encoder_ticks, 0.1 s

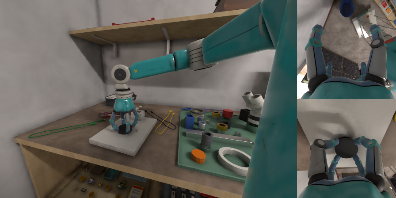R joints 66 62 -73 93 -96 78 69, 486 -320 43, -1 0 -100, -91 40 0, 52, tips 0 -32 123, 32 0 123, 0 33 123, -33 0 123. L joints 100 77 -57 104 -59 115 -15, 373 303 397, -5 0 -100, 28 -96 -2, 126, tips 0 73 123, 73 0 123, 0 -73 123, -73 0 123. Torso joints 446. Base. Head -49 14. Camera 138 -70 269, 64 -73 -25, -75 -66 0
2798,2751,1222,3107,961,2936,2829,52,0,-32,123,32,0,123,0,33,123,-33,0,123,3190,2920,1396,3226,1373,3359,1872,126,0,73,123,73,0,123,0,-73,123,-73,0,123,446,0,0,2048,1493,2211

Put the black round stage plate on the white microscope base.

2796,2753,1224,3108,960,2931,2827,37,0,-19,118,14,0,116,0,13,116,-13,0,116,3190,2920,1396,3226,1373,3359,1873,126,0,73,123,73,0,123,0,-73,123,-73,0,123,446,0,0,2048,1495,2212
